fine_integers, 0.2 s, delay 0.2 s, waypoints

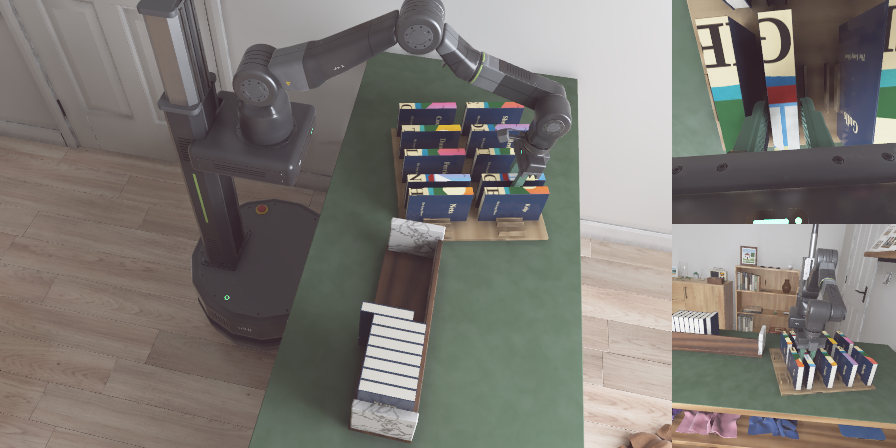R 736 -43 104, -17 -4 -98, -24 97 0, 33. Base. Camera 531 -1148 1281, -14 59 -80, 97 23 0
73553,-4302,10447,3635,-29402,254,3278,0,0,0

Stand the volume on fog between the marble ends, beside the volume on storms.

73584,-4313,10471,3644,-29504,243,0,24,-9,11
